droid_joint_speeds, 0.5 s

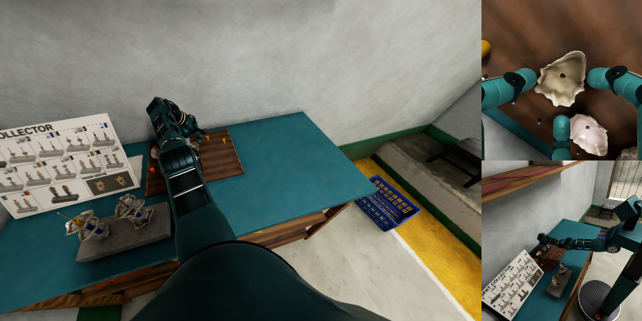R joints -23 71 31 -40 -88 -101, 692 176 43, 10 3 -99, -53 85 -3, 55, tips 0 -36 152, 31 18 152, -31 18 152. Torso joints 537. Base. Camera 107 -7 588, 64 -6 -77, -10 -100 0

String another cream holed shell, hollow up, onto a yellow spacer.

[0.00, 0.00, -0.08, 0.00, 0.06, 0.05, 0.62, 0.000, -0.003, 0.001, 0.000, 0.000, 0.000, -0.002, 0.001, 0.001, 0.000, 0.000, 0.000, 0.000]
